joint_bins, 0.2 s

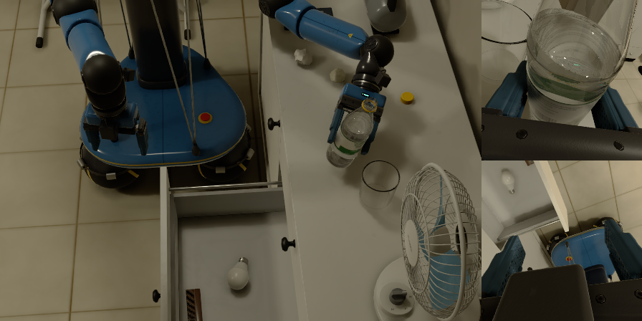R joints -17 57 58 0 -115 28, 680 -27 944, 0 0 -100, -19 -98 0, 94. L joints 39 31 75 -119 72 -51, 687 466 912, 85 -38 -36, -32 -92 21, 67. Torso joints 567. Camera 1577 178 2143, -57 3 -82, 7 100 -1

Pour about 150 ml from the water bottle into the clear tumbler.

128 128 129 128 128 128 255 125 134 116 137 134 145 154 128
